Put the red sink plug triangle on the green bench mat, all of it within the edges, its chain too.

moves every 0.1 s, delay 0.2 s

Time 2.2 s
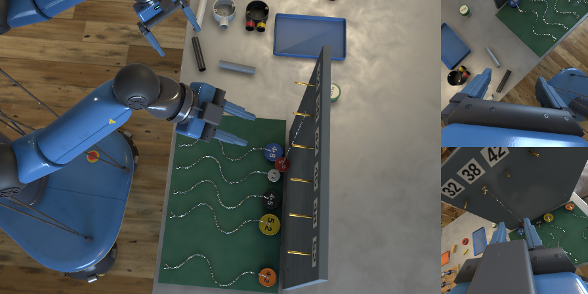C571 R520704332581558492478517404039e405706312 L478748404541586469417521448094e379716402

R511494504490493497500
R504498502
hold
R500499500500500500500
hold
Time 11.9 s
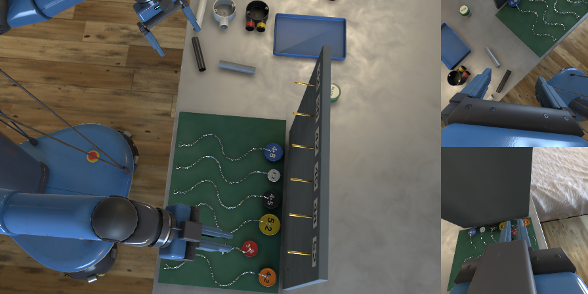C571 R506729280581558491489500401013e381715295 L478748404541586469417521448094e379716402

R487537523
R488537525500500501500
R489537524500500502500
R488537518
R485538510501500501500
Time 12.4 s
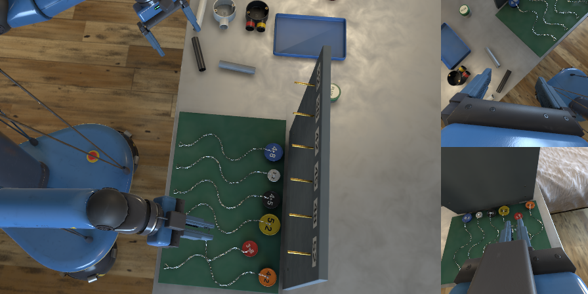C571 R497753291580560491489499401013e370716297 L478748404541586469417521448094e379716402

R481537500501501501500
R479536491500501501500
R480533487500500502500
R483527487
R486520488
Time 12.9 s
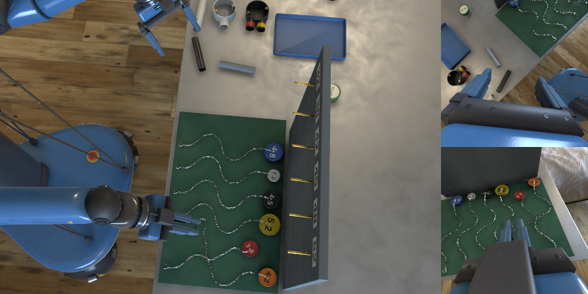C571 R487773293578562491488500401013e364716297 L478748404541586469417521448094e379716402

R490514491
R494509494
R496505497
hold
hold
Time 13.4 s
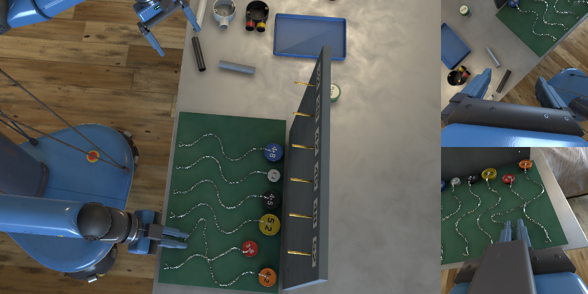C571 R482782288578562491489500401013e362716297 L478748404541586469417521448094e379716402

hold
R500500500500500500512
hold
hold
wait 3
R500496500
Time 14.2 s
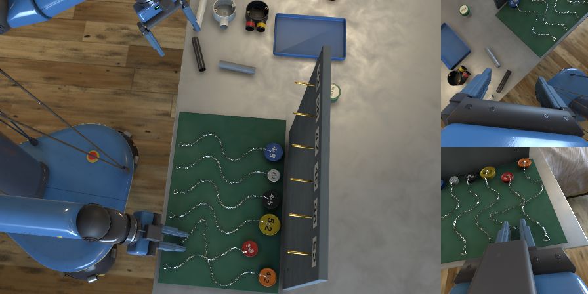C571 R481782288578562491489500401025e362716297 L478748404541586469417521448094e379716402

R499489500
R496479500500500500540
R492467501500500500540
R487458502500500500540
R480454502500500500540
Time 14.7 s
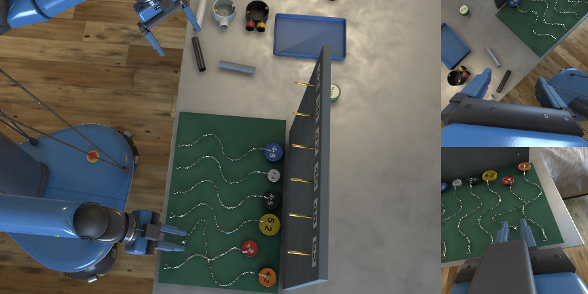C571 R480775288577563491489500401025e357716298 L478748404541586469417521448094e379716402

R477458502500500500540
R478467502500500500540
R484478502500500500530
R491488501
R496495501
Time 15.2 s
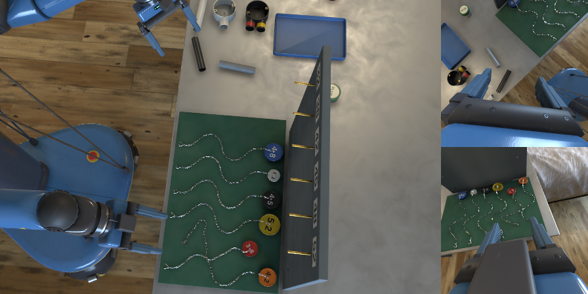C571 R469754289577563491489500401072e344714298 L478748404541585469417521448094e379716402

hold
hold
hold
hold
hold
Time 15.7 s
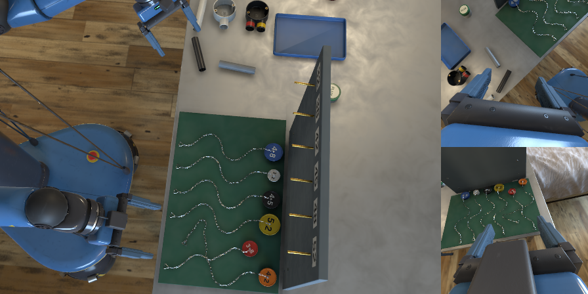C571 R468752289577563491489500401094e342713298 L478748404541586469417521448094e379716402

hold
hold
hold
hold
hold
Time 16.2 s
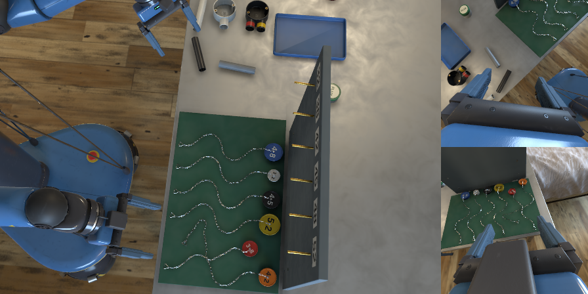C571 R468752289577563491489500401094e342713298 L478748404541586469417521448094e379716402

done
